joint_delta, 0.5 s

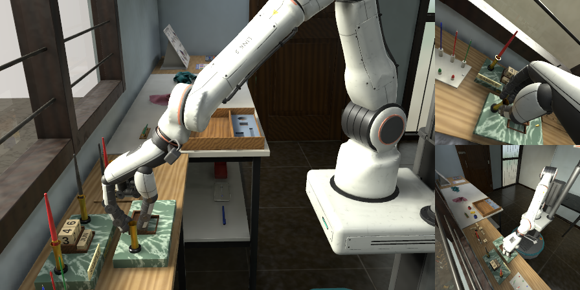R joints -20 14 116 139 -26 -105, 630 165 102, 0 0 -100, 99 -14 0, 13, tips 21 50 177, 34 84 179, 9 84 178, -14 57 94, -30 55 84. Torso joints 478. Base. Camera 458 903 592, -2 -92 -39, -100 2 -1

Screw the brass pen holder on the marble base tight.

R500500500499500501487t502525490i497484494m499488494r500500492l501502493
